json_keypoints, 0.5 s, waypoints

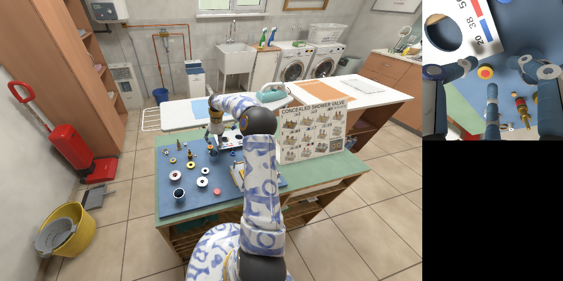R 619 -52 81, -1 -1 -100, -62 78 0, 47, tips 0 -32 147, 27 15 146, -27 15 147. Base. Camera 20 130 686, 71 -18 -68, -25 -97 0
{"arm": {"points": [620.2, -51.4, 201.1, 639.4, -78.5, 81.0, 597.9, -26.3, 81.1], "thumb": [0.0, -31.6, 146.6], "index": [26.8, 15.4, 146.4], "middle": [-27.3, 15.5, 146.7]}, "base": [0.0, 0.0, 0.000]}

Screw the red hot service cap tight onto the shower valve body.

{"arm": {"points": [643.8, -26.3, 178.5, 673.2, -42.9, 58.6, 614.0, -12.1, 58.4], "thumb": [0.0, -31.1, 146.6], "index": [27.0, 15.4, 146.4], "middle": [-27.5, 15.5, 146.7]}, "base": [0.1, 0.0, 0.000]}
